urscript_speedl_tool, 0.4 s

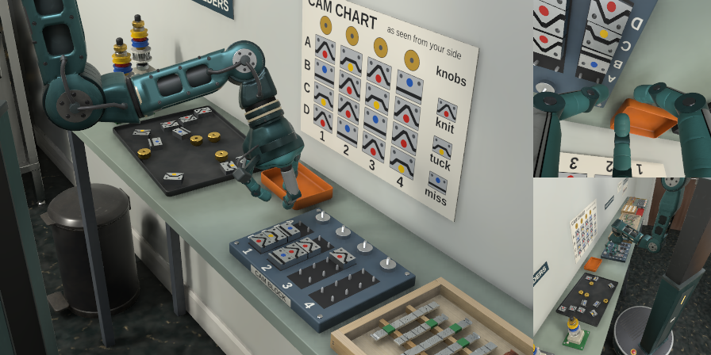R 17 645 1060, 11 97 22, -47 -15 87, 32, tips 0 -25 152, 20 12 152, -21 12 152. Base. Camera 729, -1 50 87, 100 1 0

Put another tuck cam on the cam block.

speedl(in_tool([-0.023, 0.214, 0.038, -0.27, 0.04, -0.91]), a=5)
rq_move(194)
set_thumb([0.000, -0.004, 0.004])
set_index([0.006, 0.004, 0.003])
set_middle([-0.006, 0.004, 0.003])
set_base([0.000, 0.000, 0.000])
